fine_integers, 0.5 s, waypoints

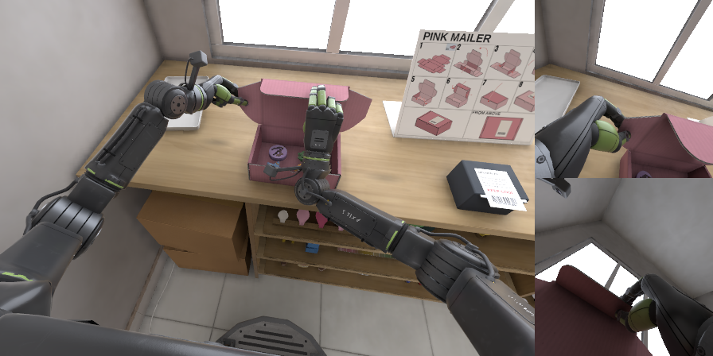R 613 -32 1023, 99 -1 14, -14 1 99, 0, tips 16 39 124, 22 53 126, 8 53 126, -10 43 56, -22 41 51. L 654 154 958, 28 -77 -58, -94 -34 0, 0, tips 14 -42 123, 21 -53 124, 7 -55 125, -10 -43 56, -22 -42 51. Base. Head 8 53. Camera 96 11 1372, 60 8 -80, 14 -99 0
61253,-3190,102335,11019,10966,12612,0,1641,3851,12358,2248,5325,12621,758,5315,12554,-996,4329,5556,-2175,4147,5137,65389,15388,95777,19673,-13848,10175,0,1359,-4162,12336,2099,-5268,12425,700,-5483,12495,-991,-4272,5552,-2185,-4174,5095,0,0,0,1411,9241

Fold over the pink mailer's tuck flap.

59464,-3157,103329,12532,12614,11494,3945,1511,2184,12444,2313,7839,12316,576,7582,12424,-988,4126,6076,-2139,3940,5551,65413,15449,95730,19678,-13830,10175,0,1897,-6993,10917,1979,-3885,11751,513,-3913,11617,-1001,-4295,5515,-2146,-4174,5100,-8,14,4,1429,9219
